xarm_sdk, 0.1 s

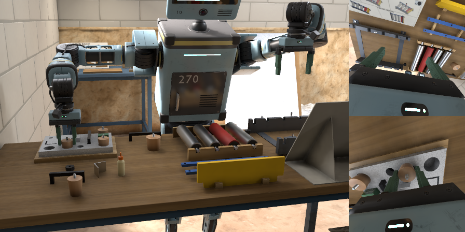R 350 -586 912, 0 0 -100, 0 -100 0, 42. L 500 244 1184, 0 1 -100, 0 -100 -1, 110. Base. Camera 1656 -442 1363, -94 20 -27, 20 98 1
right.set_servo_cartesian([350.4, -585.6, 911.7, 179.9, 0.2, 0.2])
right.set_gripper_position(327)
left.set_servo_cartesian([499.7, 243.7, 1184.4, -179.5, 0.2, 0.0])
left.set_gripper_position(850)
base.move(0.0, 0.0, 0.0)

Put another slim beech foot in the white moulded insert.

right.set_servo_cartesian([350.5, -585.6, 911.6, 179.9, 0.2, 0.2])
right.set_gripper_position(412)
left.set_servo_cartesian([499.7, 243.6, 1184.6, -179.5, 0.2, 0.0])
